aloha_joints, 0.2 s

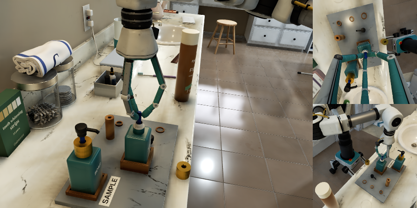R joints 107 48 -91 103 101 -96 -80, 598 -236 172, -4 1 -100, -71 71 3, 9, tips 0 -8 198, 12 7 199, -8 5 199. Torso joints 286. Base. Camera 504 240 497, 9 -85 -52, -99 -15 7
[1.864, 0.839, -1.596, 1.790, 1.765, -1.684, -1.397, 0.05, 0.000, -0.008, 0.198, 0.012, 0.007, 0.199, -0.008, 0.005, 0.199, 0.286, 0.000, 0.000, 0.000]

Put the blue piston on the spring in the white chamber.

[1.863, 0.840, -1.596, 1.792, 1.765, -1.683, -1.397, 0.08, 0.000, -0.013, 0.199, 0.015, 0.009, 0.199, -0.012, 0.007, 0.199, 0.286, 0.000, 0.000, 0.000]
